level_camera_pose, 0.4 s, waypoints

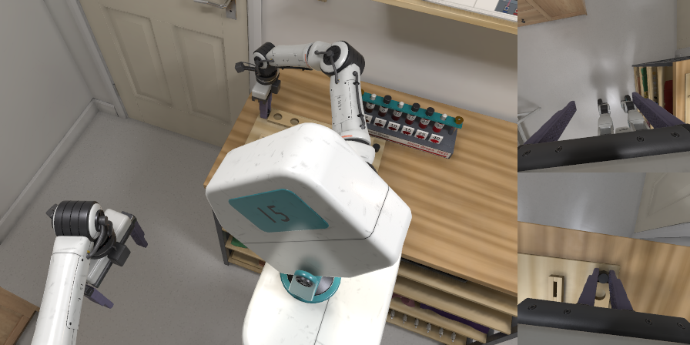R 21 1150 929, 0 100 0, 36 0 93, 23. L -283 866 275, 0 100 0, 38 0 93, 128. Base. Camera 1172, 0 86 51, 100 0 0
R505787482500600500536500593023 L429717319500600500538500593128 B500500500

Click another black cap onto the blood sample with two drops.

R508778482500600500536500593000
